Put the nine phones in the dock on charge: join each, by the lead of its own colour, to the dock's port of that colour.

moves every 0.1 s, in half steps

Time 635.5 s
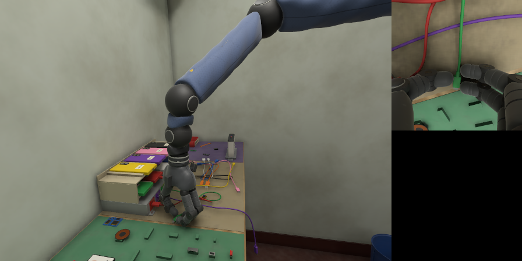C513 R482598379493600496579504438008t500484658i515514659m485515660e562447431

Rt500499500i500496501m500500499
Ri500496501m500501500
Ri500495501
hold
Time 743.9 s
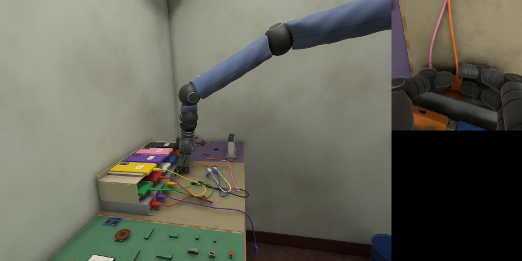C513 R481595470486596526486524404007t500484658i515510659m485516659e586459462

R494494500
R499494497i500485492
R499494497t500512493i500491495m500489495
Rt500502498i500502499m500499499
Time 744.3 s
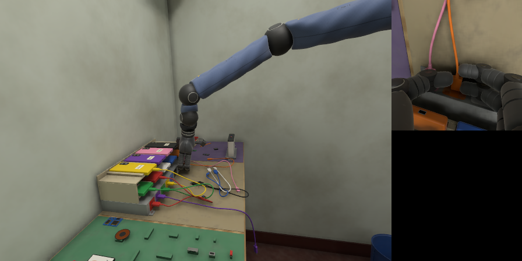C513 R481595470486596526486524404007t500483658i515511659m485515659e586459462

Rt500494501i500510501m500505501
Rt500494501i500511501m500506501
Rt500494501i500510501m500506501
Rt500497500i500504500m500506501
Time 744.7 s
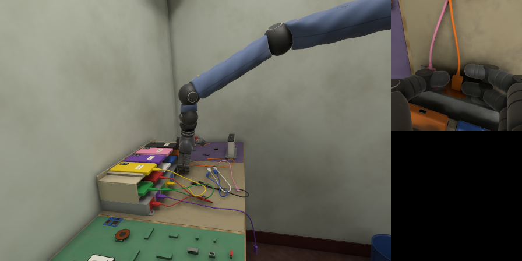C513 R481595470487596526486524404021t500477659i515522660m485519659e586458462

Rt500499500m500506501
hold
Rt500501500m500504501
hold
hold
